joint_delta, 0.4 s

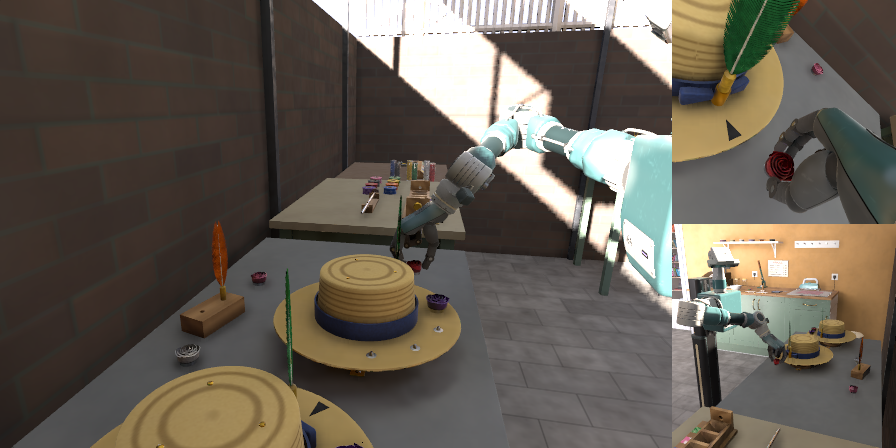R joints 110 55 -117 131 -124 62 -103, 468 -114 93, -3 0 -100, 99 17 -3, 28, tips 15 26 124, 23 69 125, 6 69 125, -10 41 58, -21 40 53. Torso joints 610. Base. Camera 361 758 433, 30 -91 -28, -95 -32 0

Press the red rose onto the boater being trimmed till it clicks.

R521372560516596672749484t501511497i500494499m500493498r499502498l500501498 B500500500
